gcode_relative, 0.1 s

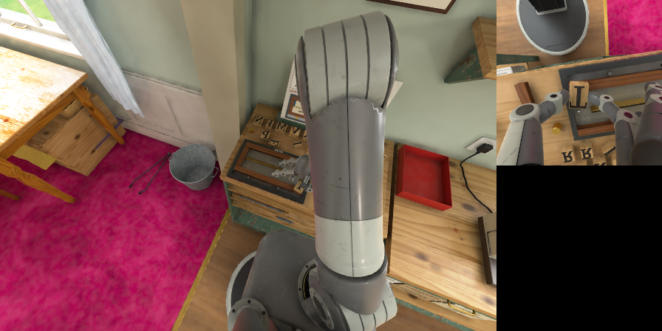R 417 105 91, -7 7 -100, 22 97 5, 32, tips 0 -30 176, 30 116 164, 0 26 178, -30 116 164. Base. Camera 2 180 878, 46 17 -87, 35 -94 0

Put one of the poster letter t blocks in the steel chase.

G91 G1 X5.3 Y26.9 Z0.9 A0.0 B0.0 C1.3 S28.6
